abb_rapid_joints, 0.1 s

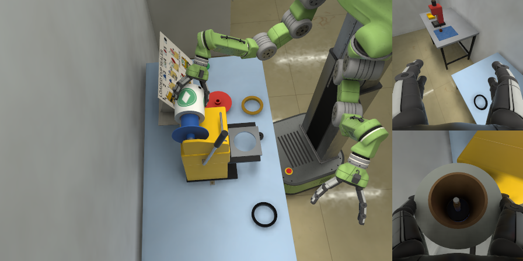R joints -2 10 38 79 66 -105 -130, 660 -36 394, 53 57 -63, -84 25 -48, 117, tips 19 -66 146, 18 67 145, -18 65 147, -18 -63 147. L joints 62 -26 89 82 50 -112 117, 365 608 532, 57 58 -59, 71 -70 0, 126, tips 18 74 147, 18 -74 147, -18 -74 147, -18 74 147. Torso joints 762. Base. Camera 811 810 1667, -9 -48 -87, -95 31 -7
T_ROB_R: MoveAbsJ [-2.3,10.1,38.3,78.9,66.2,-104.6,-129.5], vmax, fine, tool0;
T_ROB_R: g_MoveTo 116.6;
T_ROB_R: Set_thumb [18.6,-66.1,146.4];
T_ROB_R: Set_index [18.4,66.6,145.4];
T_ROB_R: Set_middle [-18.4,65.0,147.3];
T_ROB_R: Set_ring [-18.4,-63.3,147.4];
T_ROB_L: MoveAbsJ [62.4,-25.9,88.7,81.9,50.0,-111.6,116.6], vmax, fine, tool0;
T_ROB_L: g_MoveTo 126.1;
T_ROB_L: Set_thumb [18.4,74.0,146.6];
T_ROB_L: Set_index [18.4,-74.1,146.5];
T_ROB_L: Set_middle [-18.4,-74.0,146.6];
T_ROB_L: Set_ring [-18.4,74.0,146.6];
Set_torso [762.1];
Set_base [0.0,0.0,0.0];

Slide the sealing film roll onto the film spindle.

T_ROB_R: MoveAbsJ [-4.3,11.1,37.8,78.2,64.4,-102.8,-129.0], vmax, fine, tool0;
T_ROB_R: g_MoveTo 101.6;
T_ROB_R: Set_thumb [18.5,-39.8,150.3];
T_ROB_R: Set_index [18.4,24.5,149.4];
T_ROB_R: Set_middle [-18.4,-7.9,135.3];
T_ROB_R: Set_ring [-18.4,7.7,135.2];
T_ROB_L: MoveAbsJ [62.5,-26.0,88.7,81.9,50.2,-111.6,116.5], vmax, fine, tool0;
T_ROB_L: Set_middle [-18.4,-74.1,146.5];
